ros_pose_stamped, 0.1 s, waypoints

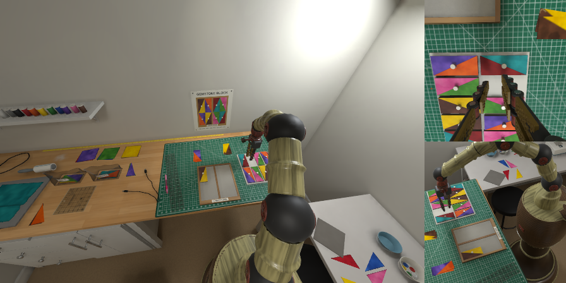R 614 -300 82, -1 1 -100, 99 -13 -1, 27. Base. Camera 58 163 863, 69 -22 -69, -30 -95 0
pose: {position: {x: 0.6139, y: -0.3003, z: 0.0820}, orientation: {x: -0.753, y: -0.658, z: 0.001, w: 0.008}}
gripper: {position: 0.0275}
base: {forward: 0.0000, left: 0.0000, turn_left: 0.000}

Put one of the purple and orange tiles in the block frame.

pose: {position: {x: 0.6144, y: -0.3582, z: 0.0758}, orientation: {x: -0.758, y: -0.653, z: 0.002, w: 0.002}}
base: {forward: -0.0003, left: 0.0002, turn_left: 0.000}
